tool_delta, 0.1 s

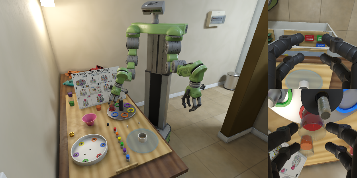R -181 617 973, -38 93 -1, 2 0 -100, 41, tips 19 -29 146, 18 28 146, -18 29 146, -18 -29 146. L 344 527 759, 0 100 0, 42 0 -91, 26, tips 19 21 146, 18 -21 146, -18 -21 146, -18 22 146. Base. Camera 719, -1 46 89, 100 1 0

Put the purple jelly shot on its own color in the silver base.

R472502466501500500503t499498500i500503500m500502500r500498500 L500500500500500500501t500501500i500500500m500500500r500500500 B500500500
